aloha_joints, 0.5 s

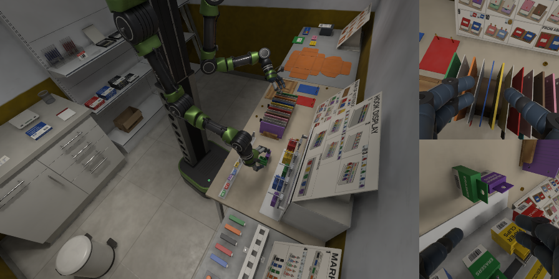R joints -6 11 74 1 -65 -82, 601 -73 134, 28 68 -68, -19 73 66, 63, tips 0 -41 146, 12 40 146, -12 40 147. L joints 46 -17 112 53 -84 48, 430 399 215, 60 22 -77, 34 -94 0, 36, tips 0 27 145, 12 -26 147, -12 -26 147. Torso joints 839. Base. Camera 825 -608 996, -49 41 -77, 74 66 -12
[0.803, -0.293, 1.960, 0.924, -1.469, 0.845, 0.28, 0.000, 0.027, 0.145, 0.012, -0.026, 0.147, -0.012, -0.026, 0.147, -0.104, 0.191, 1.290, 0.022, -1.134, -1.428, 0.50, 0.000, -0.041, 0.146, 0.012, 0.040, 0.146, -0.012, 0.040, 0.147, 0.839, 0.000, 0.000, 0.000]

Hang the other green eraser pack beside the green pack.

[0.803, -0.294, 1.961, 0.924, -1.469, 0.845, 0.29, 0.000, 0.027, 0.145, 0.012, -0.026, 0.147, -0.012, -0.026, 0.147, -0.137, 0.210, 1.285, -0.041, -1.130, -1.543, 0.50, 0.000, -0.041, 0.146, 0.012, 0.039, 0.146, -0.012, 0.040, 0.147, 0.839, 0.000, 0.000, 0.000]
